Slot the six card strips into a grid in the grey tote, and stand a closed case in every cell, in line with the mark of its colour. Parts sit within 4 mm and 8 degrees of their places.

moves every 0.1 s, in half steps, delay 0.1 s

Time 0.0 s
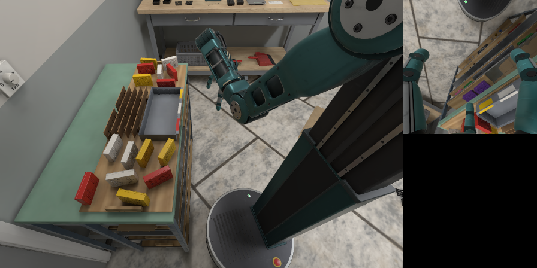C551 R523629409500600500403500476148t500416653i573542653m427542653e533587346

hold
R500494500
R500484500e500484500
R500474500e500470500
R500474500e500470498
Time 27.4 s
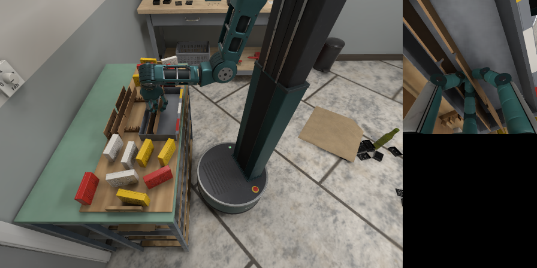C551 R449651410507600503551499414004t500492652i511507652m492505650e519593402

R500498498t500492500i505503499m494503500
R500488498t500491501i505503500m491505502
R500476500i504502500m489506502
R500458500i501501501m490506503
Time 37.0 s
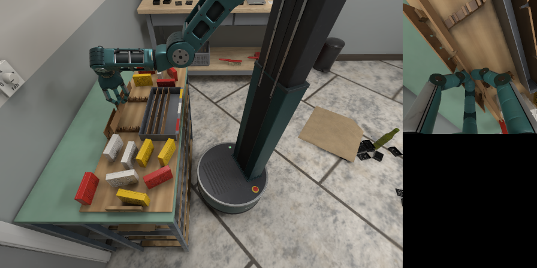C551 R410636410500600500548500412000t500493650i509505651m494503650e483575400

R616478498501498494500
R618486498
R618494500499500494500
R618500500i484491490
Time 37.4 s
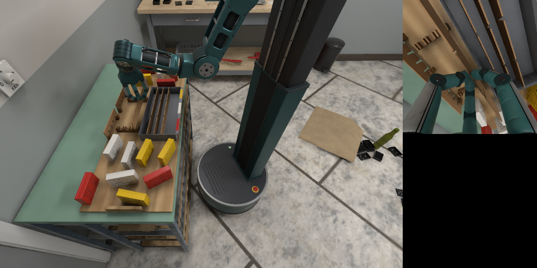C551 R434632410502600501549500413000t500493650i509505651m494503650e503588401

R612504499t500510495m514492491
R602506499501500494500
R584510500
R561512500i485491491m513492491
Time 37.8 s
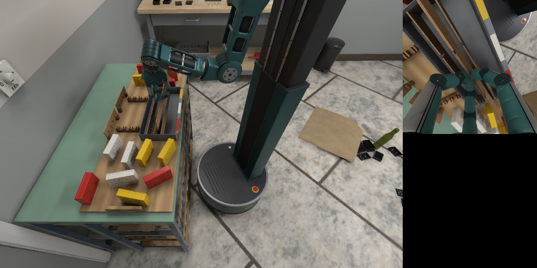C551 R457632410504600501549498413000t500493651i510506651m494503651e524594403

R537512499t500509495i486492491m513493492
R516510499t500508495m512493492
R504506501498500498500i487492492m512493493
R500502500t500508496m511493493
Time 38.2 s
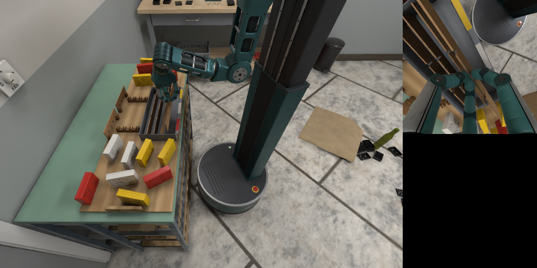C551 R464635410505600501549498413000t500493651i510506651m494503651e532595404

hold
Ri486492492m512493492
Ri487492492
R500504502498502502500m511494493
